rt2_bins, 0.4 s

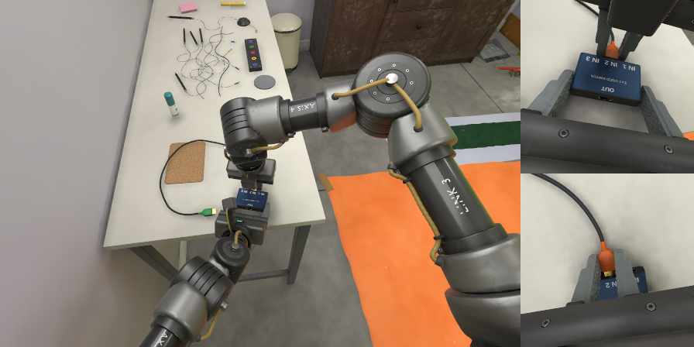R 586 -386 17, 8 -14 -99, -89 -45 -1, 18. L 557 -331 15, 40 -77 -50, -89 -46 -1, 80. Camera 313 -96 655, 37 -42 -83, -79 -62 -3

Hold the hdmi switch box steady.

0 126 134 128 128 128 128 252 130 124 128 128 128 128 94
